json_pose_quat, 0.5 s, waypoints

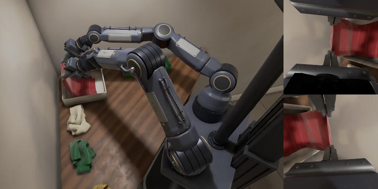R 788 44 188, 59 49 -64, 45 45 77, 2. L 714 119 187, 73 29 -62, -46 -46 -76, 2. Base. Camera 97 521 889, 28 -55 -78, -87 -50 4
{"right": {"position": [0.788, 0.044, 0.188], "rotation": [0.193, 0.362, 0.830, 0.378], "gripper": 0.002}, "left": {"position": [0.714, 0.119, 0.187], "rotation": [0.329, -0.803, 0.404, -0.290], "gripper": 0.002}, "base": [0.000, 0.000, 0.000]}

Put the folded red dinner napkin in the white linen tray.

{"right": {"position": [0.733, -0.018, 0.084], "rotation": [0.161, 0.370, 0.862, 0.307], "gripper": 0.004}, "left": {"position": [0.659, 0.057, 0.083], "rotation": [0.258, -0.836, 0.405, -0.265], "gripper": 0.004}}
